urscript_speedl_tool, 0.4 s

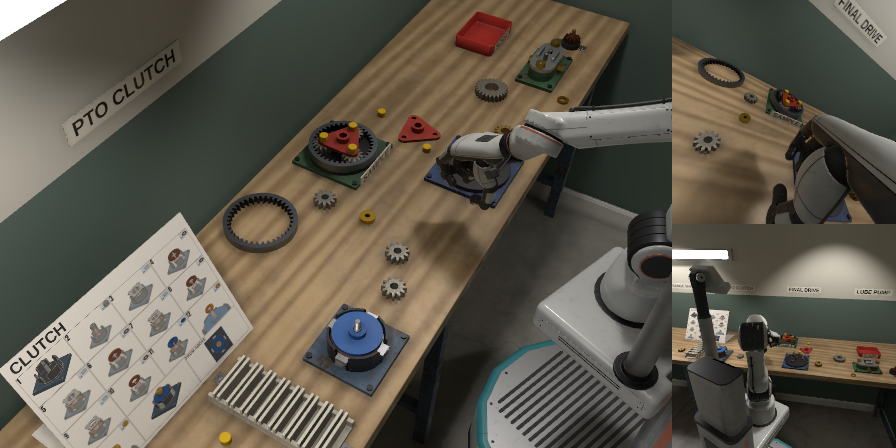R 281 1164 1171, -5 100 -1, -63 -2 78, 27, tips 23 32 155, 23 100 157, 9 61 105, -14 57 94, -30 56 84. Base. Camera 1275, 0 73 68, 100 0 0

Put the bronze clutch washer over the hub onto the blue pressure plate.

speedl(in_tool([-0.232, 0.066, -0.002, -0.01, -0.05, 0.84]), a=5)
rq_move(203)
set_thumb([0.000, 0.000, 0.000])
set_index([0.000, 0.000, 0.000])
set_middle([0.000, 0.000, 0.000])
set_ring([0.000, 0.000, 0.000])
set_little([0.000, 0.000, 0.000])
set_base([0.000, 0.000, 0.000])
